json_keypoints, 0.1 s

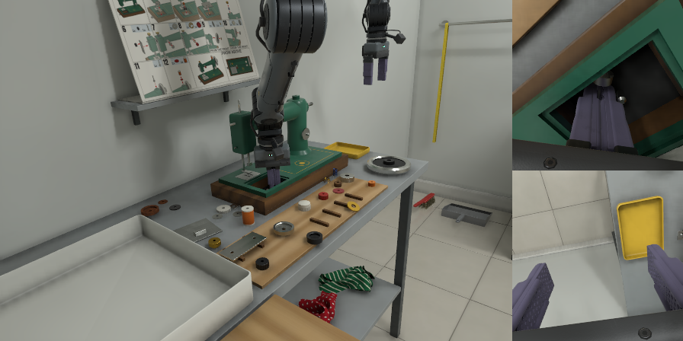R 159 -365 255, 0 0 -100, 0 100 0, 94. L 191 159 27, -1 -2 -100, 75 67 -2, 5. Base. Camera -430 854 449, 66 -66 -36, -73 -68 -7
{"right": {"points": [159.2, -365.0, 374.6, 159.0, -421.7, 254.5, 158.8, -307.7, 254.8]}, "left": {"points": [192.5, 161.6, 146.9, 200.3, 167.6, 26.6, 181.9, 151.2, 27.2]}, "base": [0.0, 0.0, 0.000]}

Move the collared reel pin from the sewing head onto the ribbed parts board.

{"right": {"points": [159.1, -365.0, 374.6, 158.9, -421.7, 254.5, 158.8, -307.7, 254.8]}, "left": {"points": [193.2, 163.3, 154.9, 200.7, 169.2, 34.6, 182.6, 153.0, 35.2]}, "base": [-0.1, 0.1, 0.000]}
